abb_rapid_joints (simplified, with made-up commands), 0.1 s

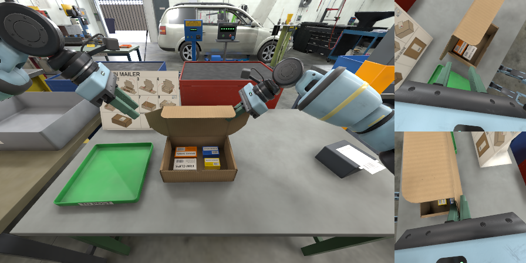R joints 114 37 -71 81 108 -73 -53, 613 -118 192, 9 65 -76, 99 3 15, 3. L joints 129 51 -75 101 107 -80 -16, 538 182 271, 20 -47 -86, -94 -35 -3, 40. Torso joints 363. Base. Head 0 41. Camera 214 0 472, 75 0 -66, 0 -100 0
T_ROB_R: MoveAbsJ [114.3,37.3,-70.5,81.5,108.4,-72.9,-52.7], v10, fine, tool0;
T_ROB_R: g_MoveTo 2.6;
T_ROB_L: MoveAbsJ [129.4,50.8,-75.2,101.4,107.4,-80.2,-16.1], v10, fine, tool0;
T_ROB_L: g_MoveTo 40.0;
Set_torso [362.6];
Set_base [0.0,0.0,0.0];
Set_head [-0.1,41.3];

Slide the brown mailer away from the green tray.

T_ROB_R: MoveAbsJ [114.2,37.4,-70.5,81.5,108.4,-72.8,-53.0], v10, fine, tool0;
T_ROB_R: g_MoveTo 0.0;
T_ROB_L: MoveAbsJ [127.9,48.8,-74.6,93.6,106.6,-84.5,-35.3], v400, fine, tool0;
